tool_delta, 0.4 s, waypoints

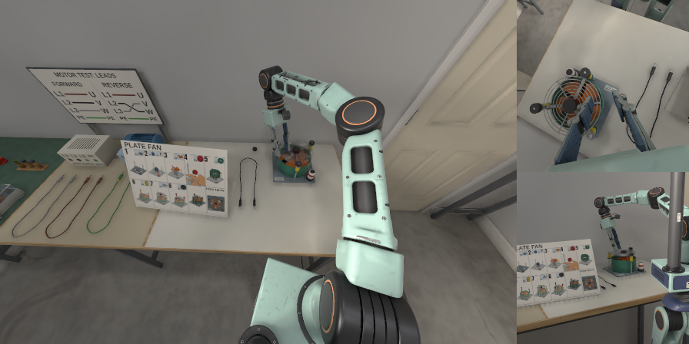R 104 531 545, 21 93 -29, -79 -1 -61, 44. Base. Camera 711, 0 79 62, 100 0 0

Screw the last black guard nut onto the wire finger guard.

R465512497533509426500 B499500500
